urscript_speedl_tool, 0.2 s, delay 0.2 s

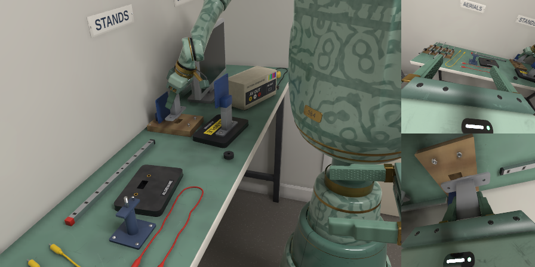R -129 458 1101, -42 89 17, -38 0 -93, 40. L 167 310 375, -94 12 32, 32 2 95, 110. Base. Camera 567, -3 47 88, 100 7 0

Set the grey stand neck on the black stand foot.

speedl(in_tool([0.042, 0.215, -0.047, -0.02, 0.00, -0.06]), a=5) # right
rq_move(186) # right
speedl(in_tool([0.000, 0.000, 0.000, 0.00, 0.00, 0.00]), a=5) # left
rq_move(0) # left
set_base([0.000, 0.000, 0.00])
